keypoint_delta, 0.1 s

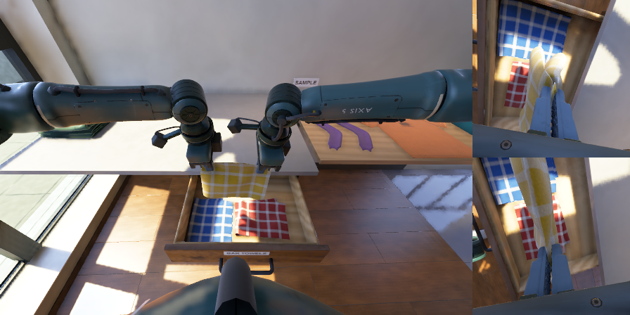R 66 347 352, -9 97 23, 0 -23 97, 4. L -74 342 357, 6 97 23, 0 -23 97, 4. Base. Head 0 41. Camera 1337, 0 66 75, 100 0 0

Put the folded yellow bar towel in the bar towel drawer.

R500500500500499504500501495 L500500500500501495500499504 B499476500 E500500
